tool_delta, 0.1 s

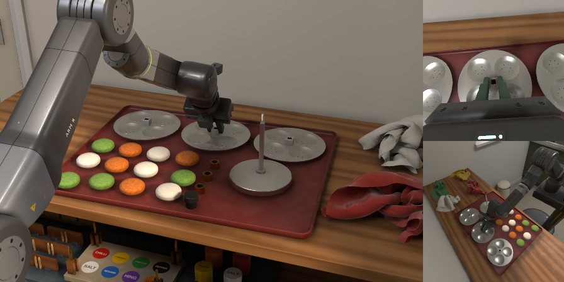R 5 668 1328, 17 81 56, 95 0 -30, 18. Base. Camera 702, 0 47 88, 100 1 0

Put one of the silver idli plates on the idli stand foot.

R510500486500500500482 B500500500
